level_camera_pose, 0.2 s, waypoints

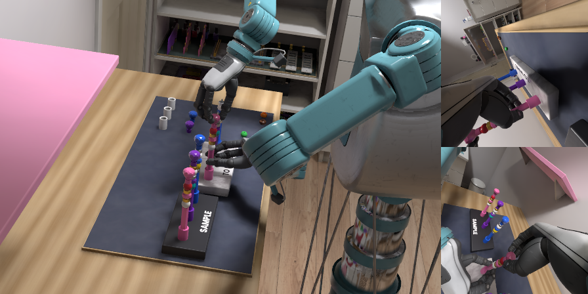R 66 743 1464, 0 100 0, -82 0 -58, 17, tips 16 30 124, 21 62 125, 5 61 125. L 70 857 1465, -92 37 11, -12 0 -99, 5, tips 14 -36 123, 21 -57 125, 5 -57 126. Base. Camera 939, 5 49 87, 99 -10 0
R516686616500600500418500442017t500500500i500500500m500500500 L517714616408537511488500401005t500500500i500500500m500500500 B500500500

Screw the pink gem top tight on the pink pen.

R516686616500600500401500484002t500506498i500495499m499497499 L518715616408538511488500401000t505469484i498522490m500513493
